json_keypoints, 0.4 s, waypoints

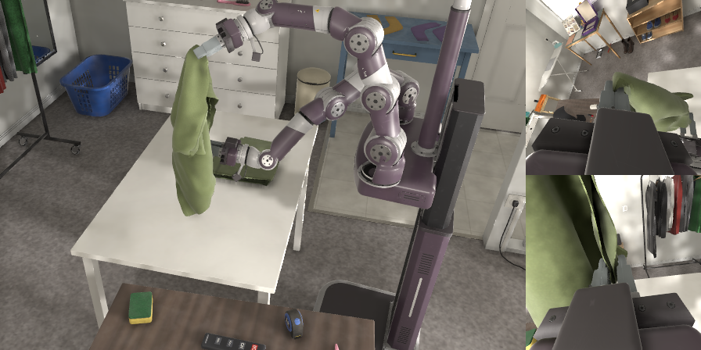R 640 196 314, 98 16 11, 16 -99 0, 16. L 601 273 673, 71 55 -44, 14 -72 -68, 4. Base. Camera 26 1530 1264, 23 -77 -59, -95 -31 3
{"right": {"points": [522.6, 177.3, 301.3, 637.6, 213.8, 314.5, 643.3, 178.3, 314.4]}, "left": {"points": [515.2, 206.5, 724.8, 602.2, 264.1, 664.3, 598.8, 281.5, 680.8]}, "base": [0.0, 0.0, 0.000]}

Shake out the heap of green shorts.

{"right": {"points": [522.3, 177.2, 301.1, 637.6, 211.7, 314.2, 642.6, 180.2, 314.1]}, "left": {"points": [514.9, 206.3, 725.2, 602.0, 264.3, 665.3, 598.7, 281.0, 681.2]}}
